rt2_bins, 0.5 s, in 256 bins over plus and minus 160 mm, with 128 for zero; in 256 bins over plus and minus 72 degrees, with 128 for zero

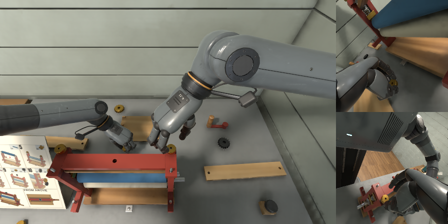R 324 -14 331, 0 0 -100, -52 85 0, 37, tips 17 20 124, 26 74 125, 6 74 124, -13 40 67. L 450 187 44, 1 0 -100, 34 94 0, 16, tips 17 -30 123, 25 -61 125, 6 -63 124, -13 -41 59. Base. Head 0 50. Camera 127 0 680, 64 0 -77, 0 -100 0

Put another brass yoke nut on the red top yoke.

0 128 128 128 128 128 128 157 128 128 128 128 128 128 128 128 128 128 128 128 128 128 147 128 128 128 252 128 128 128 128 128 128 128 128 128 128 127 127 128 128 128 128 128
